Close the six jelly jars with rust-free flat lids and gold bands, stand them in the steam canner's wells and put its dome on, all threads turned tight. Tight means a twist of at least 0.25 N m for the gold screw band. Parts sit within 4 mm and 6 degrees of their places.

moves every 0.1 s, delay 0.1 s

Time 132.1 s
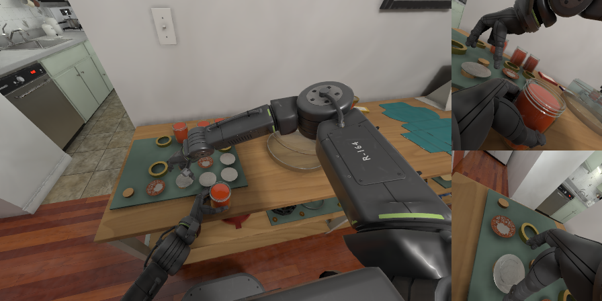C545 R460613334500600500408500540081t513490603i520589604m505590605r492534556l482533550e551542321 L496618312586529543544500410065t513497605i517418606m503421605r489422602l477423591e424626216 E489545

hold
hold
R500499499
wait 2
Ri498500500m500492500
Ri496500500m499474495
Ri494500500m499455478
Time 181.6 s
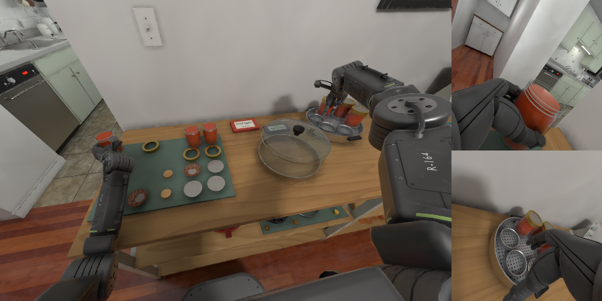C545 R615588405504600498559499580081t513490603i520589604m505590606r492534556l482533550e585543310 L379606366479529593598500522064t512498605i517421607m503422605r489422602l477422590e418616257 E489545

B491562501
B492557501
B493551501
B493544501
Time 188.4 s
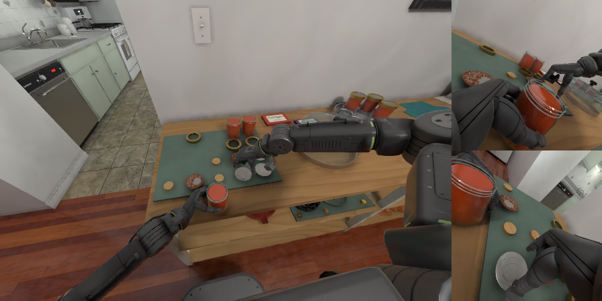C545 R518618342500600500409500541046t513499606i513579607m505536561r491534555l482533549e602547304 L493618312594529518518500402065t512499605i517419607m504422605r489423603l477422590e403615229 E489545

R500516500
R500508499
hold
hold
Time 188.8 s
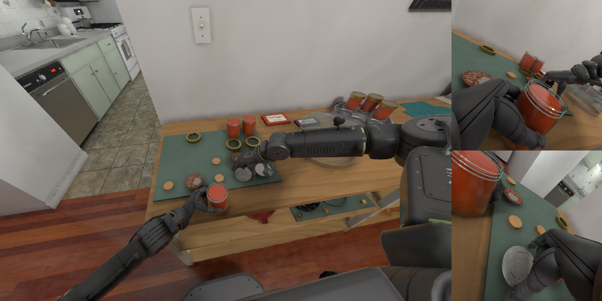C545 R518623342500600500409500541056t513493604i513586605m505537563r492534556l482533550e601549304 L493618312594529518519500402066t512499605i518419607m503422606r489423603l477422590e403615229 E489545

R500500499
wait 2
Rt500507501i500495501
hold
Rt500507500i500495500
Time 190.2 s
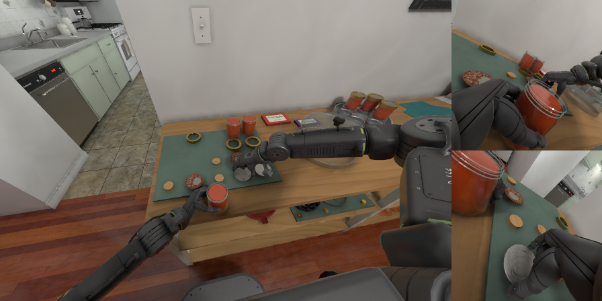C545 R518624342500600500409500541043t513502605i513578606m505537560r492534553l482533548e601550304 L493618312594529518518500402066t512499605i518419607m503422606r489423603l477422590e403615229 E489545

Rm500500497r500500498l500500498
Rr500500498l500500498
Rm500500497r500500498
R500498499 Lr500504500
R500496499
R499491498t500506500r500501499l500501499
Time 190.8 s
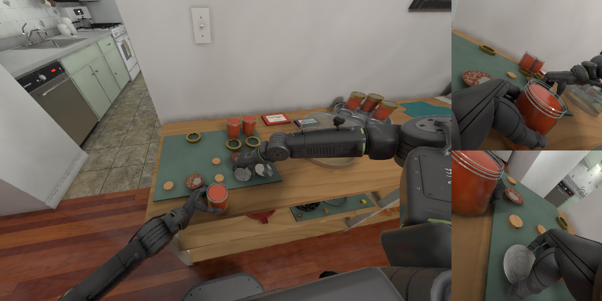C545 R518623342500600500409500541043t513502605i513578606m505537556r492534551l482533546e601549304 L493618312594529518518500402066t513499605i518418607m503422606r489423603l477422590e403615229 E489545

R497484495
R495475492e502487497
R490466487e501482497
R485459481
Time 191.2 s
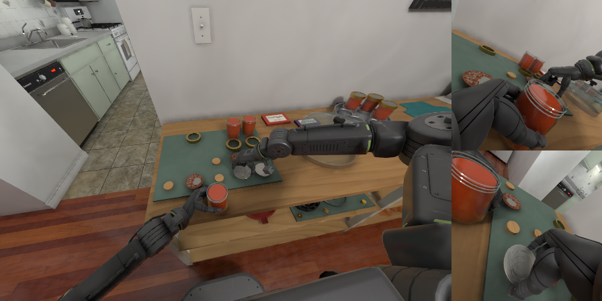C545 R516616340500600500409500542043t513503605i513578606m505537556r492534550l482534545e602545303 L493618312594529518518500402066t513499605i518418607m503422606r489423603l477422590e403615229 E489545

R479456473500499500500
R473457466
R468463459
R465472456
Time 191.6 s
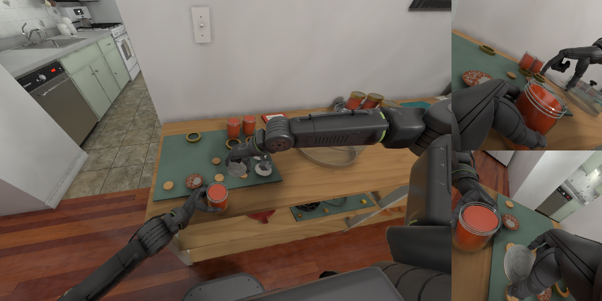C545 R508601330500600501409500541043t513503605i513578606m505537556r492534550l482534545e600539303 L493618312594529518518500402066t513499605i518418607m503422606r489423603l477422590e403615229 E489545

R466484456
R469494460499499500500e474489516
R475503467
R481508475
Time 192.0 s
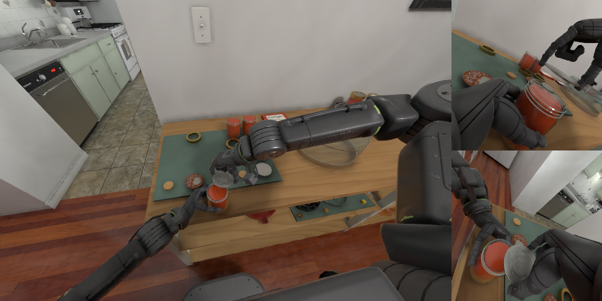C545 R497598316500600500409500540043t513503605i513578606m505537556r492534550l482534545e591535309 L493618312594529518518500402066t513499605i518418607m503422606r489423603l477422590e403615229 E489545

R488510484
R494508491
R498505495
hold
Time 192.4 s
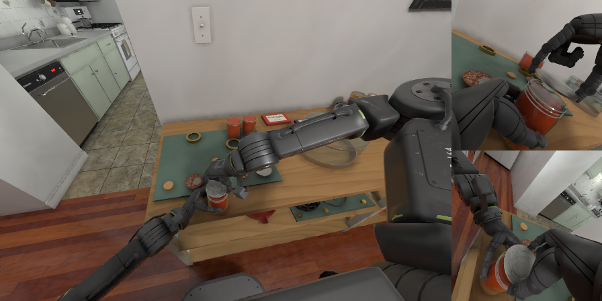C545 R494601312500600500408500540043t513503605i513578606m505537556r492534550l482534545e588536311 L493618312594529518518500402066t513499605i518419607m503422606r489423603l477422590e403615229 E489545

hold
hold
R500501500500500501500
R500504500500500502500
R501507500499500502500
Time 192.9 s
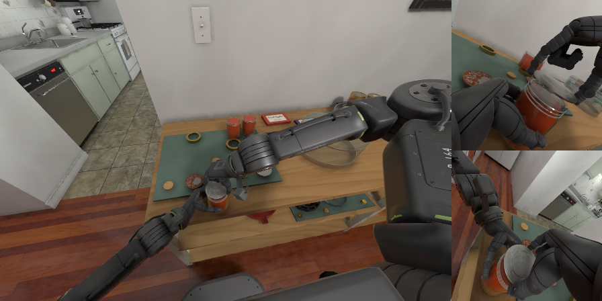C545 R494601312499600500408499540043t513503605i513578606m505537556r492534550l482534545e588537311 L493618312594529518518500402066t513499605i518419607m503422606r489423603l477422590e403615229 E489545

R501509499499500502500
R501508499
R500505499
R500503499
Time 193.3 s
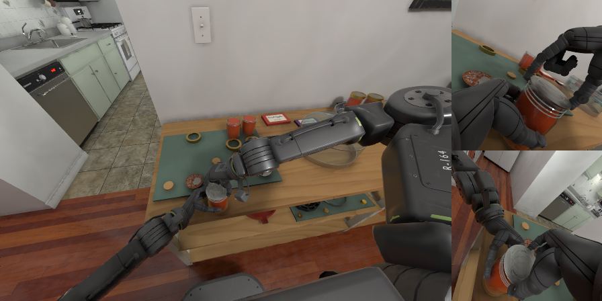C545 R494604312498600499408498540043t513502605i513578606m505537556r492534550l482534545e589540311 L493618312594529518518500402066t513499605i518419607m503422606r489423603l477422590e403615229 E489545

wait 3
Rt500503500i500498500
Rt500499500i501500500
Ri500501500
Rt500498500i500502500
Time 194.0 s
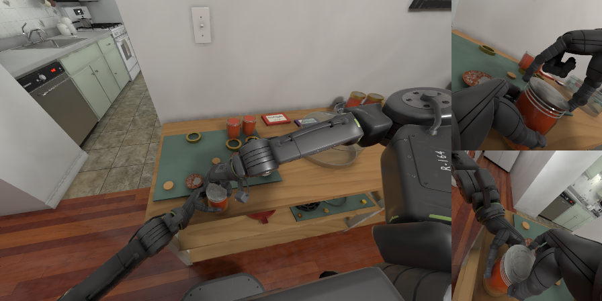C545 R494604312498600499408498540045t513501605i513579606m505537556r492534550l482534545e589540311 L493618312594529518518500402066t513499605i518419607m503422606r489423603l477422590e403615229 E489545

Rt500498500i499502500
Rt500497500i500503500
Rt500491499i500507499m500500502r500500502l500500501
Rt500491499i500507499m500500504r500499502l500499502
Rm500500505r500499503l500498503
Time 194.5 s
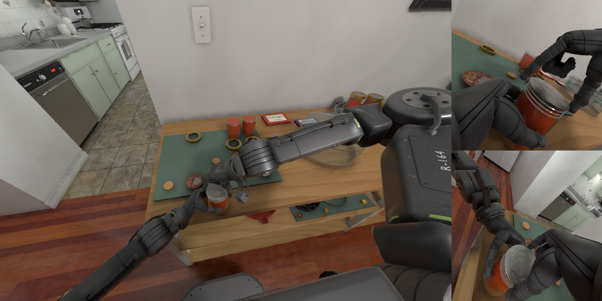C545 R494605312498600499408498540057t512493604i513587605m505537558r492534551l482534546e589540311 L493618312594529518518500402066t513499605i518419607m503422606r489423603l477422590e403615229 E489545

Rt500497499m500500504
Rm500500503r500500502l500500501
Ri500502499r500500502l501500501
Rt500499500
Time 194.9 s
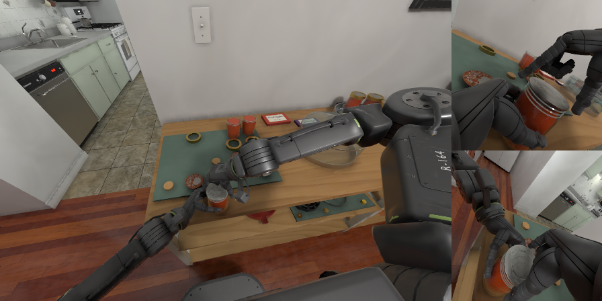C545 R494605312498600499408498540059t513490603i513586605m505537562r492533554l482532549e589540311 L493618312594529518518500402066t513499605i518419607m503422606r489423603l477422590e403615229 E489545

Rl500500501 Li499509501m500512499
hold
hold
Rr500500501l500501501
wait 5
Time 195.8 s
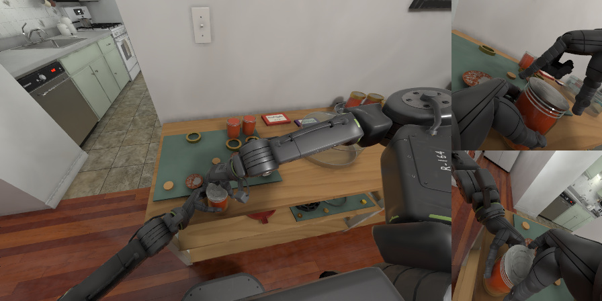C545 R494605312498600499408498540059t512489603i513585605m505537562r492533556l482533550e589540312 L493618312594529518518500402066t513499605i517418606m503422606r489423603l477422590e403615229 E489545

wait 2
R500497500
R499493502
R496488510500503500500
R491484522500506499500
R484483538499510498500e480484507
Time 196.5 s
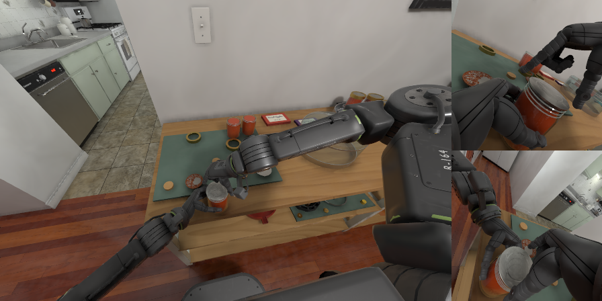C545 R493601315498600499410499543059t512489603i513585605m505537562r492533556l482533550e587538312 L493618312594529518518500402066t513499605i517418606m503422606r489423603l477422590e403615229 E489545

R478486555499514497500e469485511
R473493567499518497500e460491515
R470500574499521497500e453499517
R469506576499523497500e447505517
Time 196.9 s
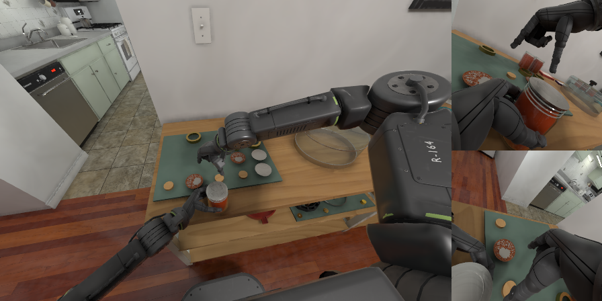C545 R483599340502600496421504562059t512489603i513585605m505537562r492533556l482533550e575534316 L493618312594529518518500402066t513499605i517418606m503422606r489423603l477422590e403615229 E489545

R469511577499524496500e441512516
R469515577499524496500e437518513
R469518577499524497500e431525510
R471520573499522498500e428531505
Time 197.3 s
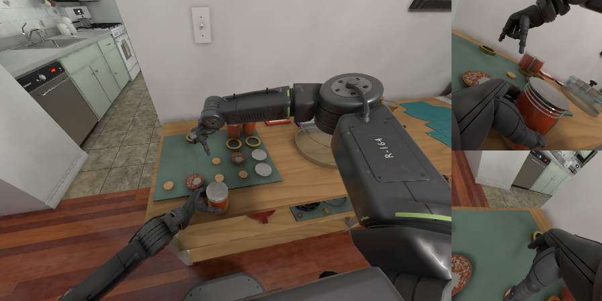C545 R472604367505599491442510581059t512489603i513585605m505537562r492533556l482533550e554540321 L493618312594529518518500402066t513499605i517418606m503422606r489423603l477422590e403615229 E489545

R474521566499519498500
R479520552500514499500
R486517536501510499500 Lt501466496m501512499
R492512521
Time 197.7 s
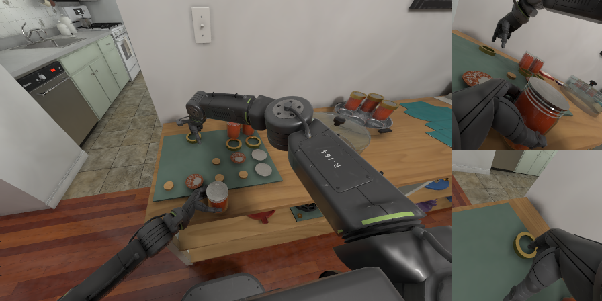C545 R465610383505599488455513588059t512489603i513585605m505537562r492533556l482533550e531551319 L493618312594529518518500402066t513499605i517418607m503422606r489423603l477422590e404615229 E489545

hold
R500503503
hold
hold
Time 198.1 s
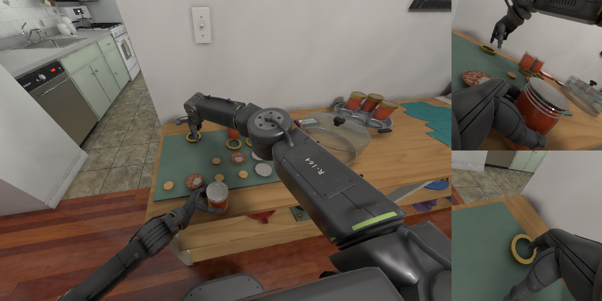C545 R464612386505599489457512589059t512489603i513585605m505537562r492533556l482533550e526554318 L493618312594529518518500402066t512499605i517419607m504422606r489423603l477422590e403615229 E489545

hold
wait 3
R502499498
hold
hold
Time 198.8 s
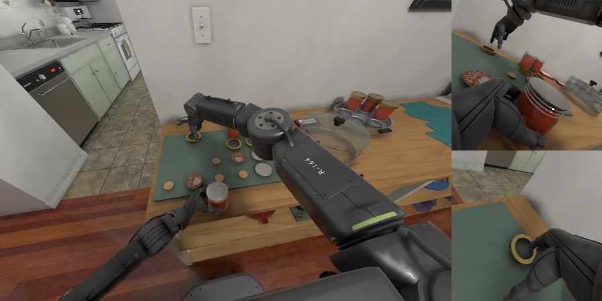C545 R465612385505599489457512589059t512489603i513585605m505537562r492533556l482533550e527554318 L493618312594529518518500402066t512499605i517419607m504422606r489423603l477422590e403615229 E489545

hold
R501505499
R501511498
R501520498e497518498
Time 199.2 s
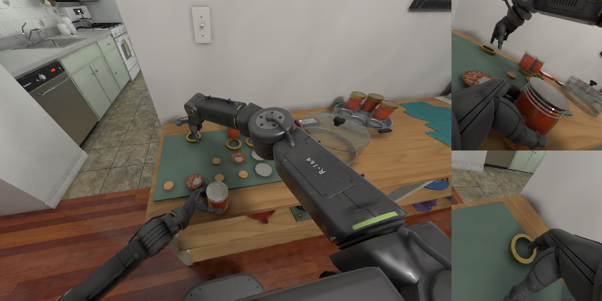C545 R465613386505599489457512589059t512489603i513585605m505537562r492533556l482533550e527555318 L493618312594529518518500402066t512499605i517419607m504422606r489423603l477422590e403615229 E489545

R501525496e499522498
R502522491e508520501
R504515485e517509505
R505507478
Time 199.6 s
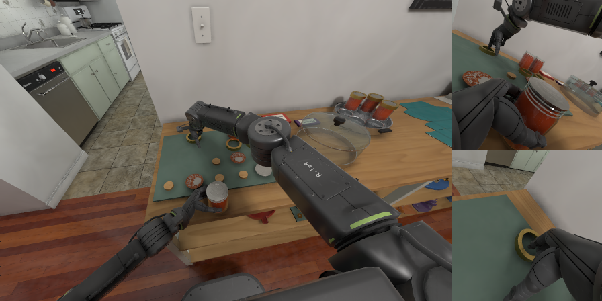C545 R465620384505599489457512589059t512489603i513585605m505537562r492533556l482533550e529561318 L493618312594529518518500402066t512499605i517419607m504422606r489423603l477422590e403615229 E489545

R506503473
R506500470
R507500470
R506499474
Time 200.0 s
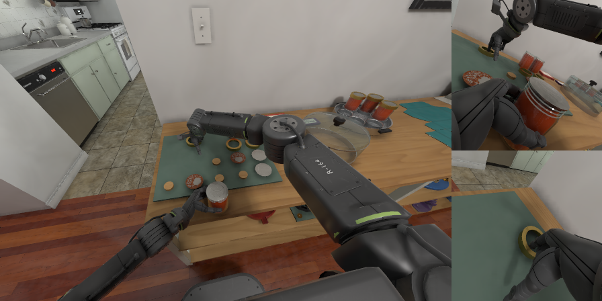C545 R466622375505599490457511590059t512489603i513585605m505537562r492533556l482533550e539559321 L493618312594529518518500402066t512499605i517419607m504422606r489423603l477422590e403615229 E489545

R504498481
R502494490
R500489498
R498482509500495501500
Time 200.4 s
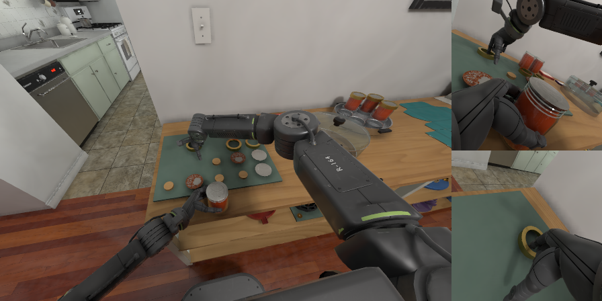C545 R468621370505599490457511590059t512489603i513585605m505537562r492533556l482533550e542557321 L493618312594529518518500402066t512499605i517419607m504422606r489423603l477422590e403615229 E489545

R495478518502488502500
R490482528505477504500
R487488534507469505500
R489494532507470505500
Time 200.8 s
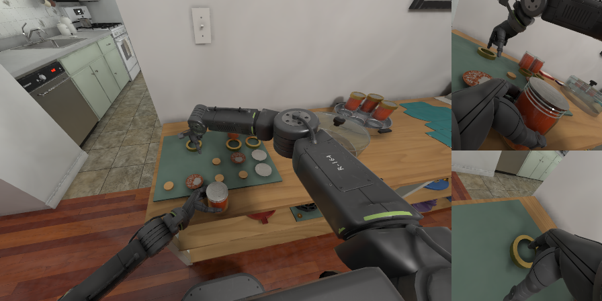C545 R464615378504600494437507578059t512489603i513585605m505537562r492533556l482533550e539558321 L493618312594529518518500402066t512499605i517419607m504422606r489423603l477422590e403615229 E489545

R492497525506476505500
R496499514504486503500
hold
R500500501
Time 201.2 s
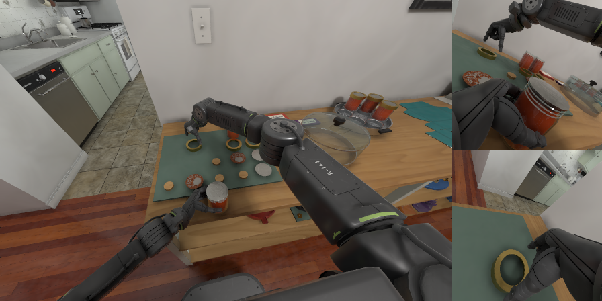C545 R462614385501600499422501563059t512489603i513585605m505537562r492533556l482533550e533562319 L493618312594529518518500402066t512499605i517419607m504422606r489423603l477422590e403615229 E489545

hold
hold
hold
Rm500500501
Ri502504499m500501510 Lt503466496m499512499
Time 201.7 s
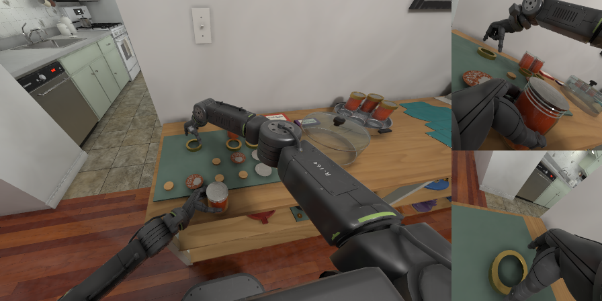C545 R462614385500600500422500563059t512489603i513585605m505537562r492533556l482533550e533562319 L493618312594529518518500402066t512499605i517419607m504422606r489423603l477422590e403615229 E489545

Ri505504499m499509527
Ri506503499m499533539
Ri505502500m500550533
Rm501540517
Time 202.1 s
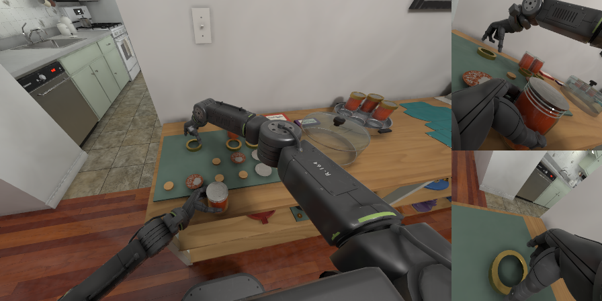C545 R462614385500600500422500563073t513489603i518587605m504563602r492533556l482533550e533562319 L493618312594529518518500402066t512499605i517419607m503422606r489423603l477422590e403615229 E489545

Rm501525503
Rm501510499
hold
R501502498t500502501i500498501m500501500
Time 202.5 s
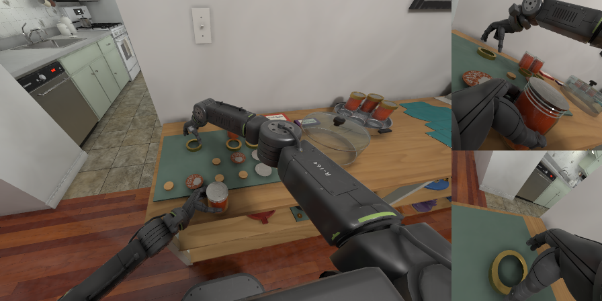C545 R462614385500600500422500563081t513489603i519589604m505589605r492533556l482533550e533562319 L493618312594529518518500402066t512499605i517419607m503422606r489423603l477422590e403615229 E489545

R501507498m500499500
R501515497
R501522497
R501524497
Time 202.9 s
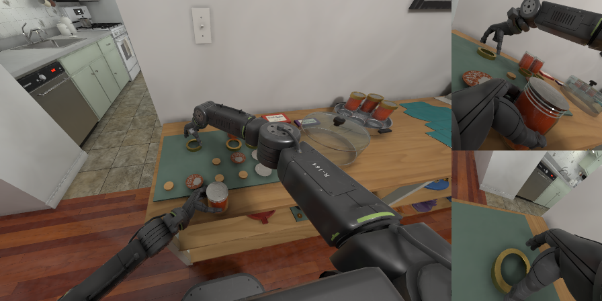C545 R462619385500600500422500563081t512491604i519587605m505588605r492533556l482533550e532565319 L493618312594529518518500402066t512499605i517419607m503422606r489423603l477422590e403615229 E489545

R501519497
R501512498
hold
hold
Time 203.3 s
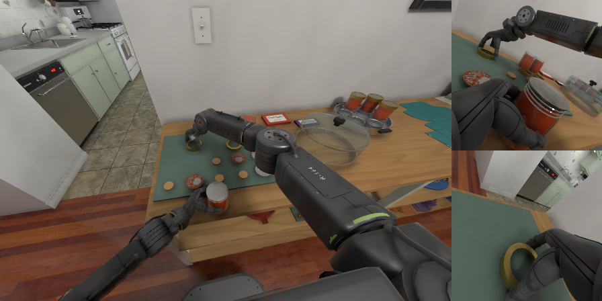C545 R462624385500600500422500563081t512491604i519587605m505588605r492533556l482533550e531568318 L493618312594529518518500402066t512499605i517419607m503422606r489423603l477422590e403615229 E489545

R501500498
hold
hold
R501499499t500505501i501498500m500497500
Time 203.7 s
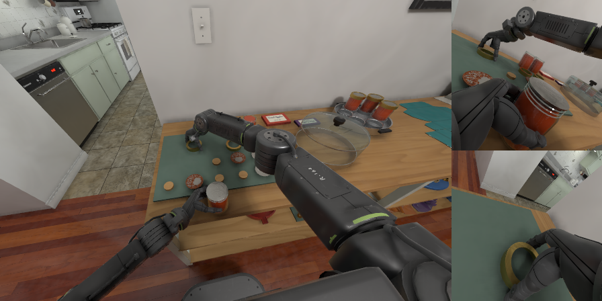C545 R462624384500600500422500563081t512492604i519587605m505588605r492533556l482533550e531568318 L493618312594529518518500402066t512499605i517419607m503422606r489423603l477422590e403615229 E489545

Rt500507501i501495500m500495500 Lt502466496m501512499
Rm500495500
Rt500504500i500495500m500495500
Rt500498500i500499500m500495500
Rm500499500
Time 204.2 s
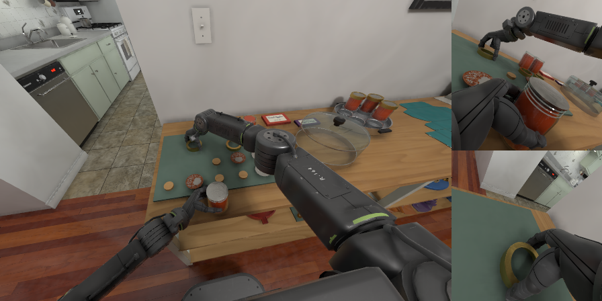C545 R462624385500600500422500563073t513497605i520582605m505582605r492533556l482533550e531568318 L493618312594529518518500402066t512499605i517419607m503422606r489423603l477422590e403615229 E489545

Rt500514501i499493501m500495500r500501499l500500499
Rt501530500i499486501m500490500r500500497l500500498
Rt502539497i499480501m500482499l501500498
Rt502535497m500480498l501500498
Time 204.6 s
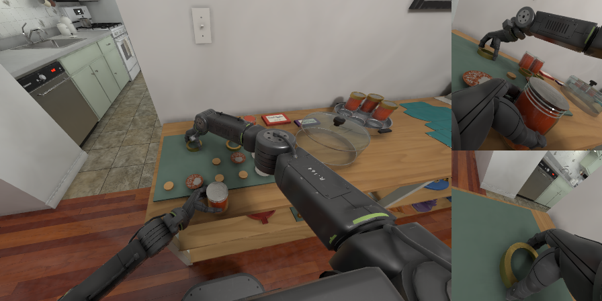C545 R462624385500600500422500563069t512500605i520581605m505582605r492534554l482533549e531568318 L493618312594529518518500402066t512499605i517419607m503422606r489423603l477422590e403615229 E489545

Ri498479500r500500498l501500498
Rr500500498
Rr500500498l500500498
R502495497500499501500r500500498l500500498
R503491495500496501500
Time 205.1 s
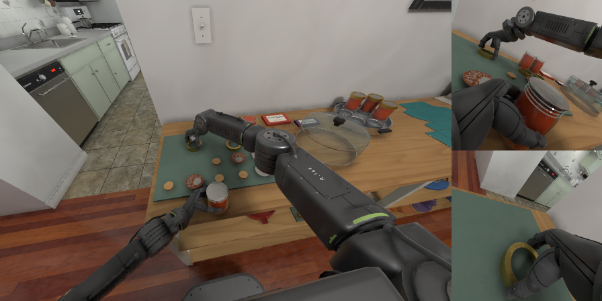C545 R462624384500600500422500562068t513500605i520580605m505580605r492533551l482533546e532568318 L493618312594529518518500402066t512499605i517419607m503422606r489423603l477422590e403615229 E489545

R506483487500489500500r500500498l500500498e521489506
R509477478500481500500
R515473466500469500500
R519472457500459500500r499501499l500501499 L500499500500501500500
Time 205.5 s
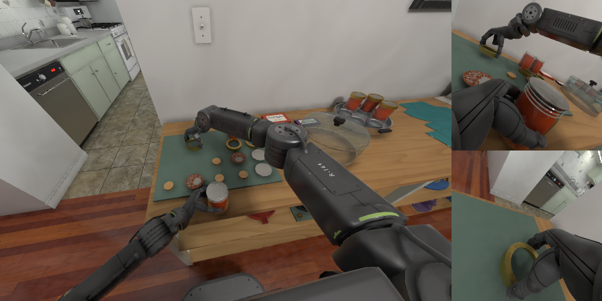C545 R464618378500600500411500546068t513500605i520580605m505580605r492533549l482533544e542564321 L493618312594529518518500402066t512499605i517419607m503422606r489423603l477422590e403615229 E489545

R522473451500451500500 L500499500500502500500
R523476449499446500500 L500500500500505500500
R522479450499444500500e515500500 L501500500500509500500
R521481451499443500500r500501499l500501499e506494501 L501500501500513500500
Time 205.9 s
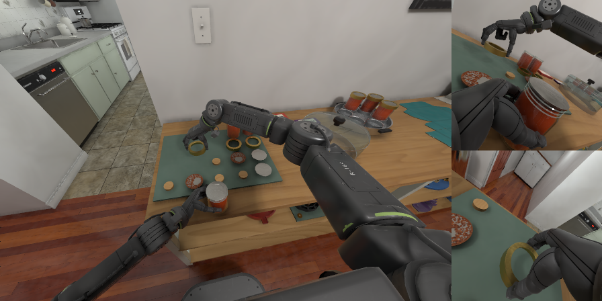C545 R472609362501600502401501487068t513500605i520580605m505580605r491534548l482534543e553564321 L493618312595529513513501401066t512499605i517419607m503422606r489423603l477422590e400612232 E489545

R521483452499443500500e501484502 L501499501500518500500
R521484453498443500500e495473503 L501499502500521500500
R520485454498444500500e491456502 L500499503499523500500e478459542
R519485454498446500500e483437499 L498499504499523500500e489461543
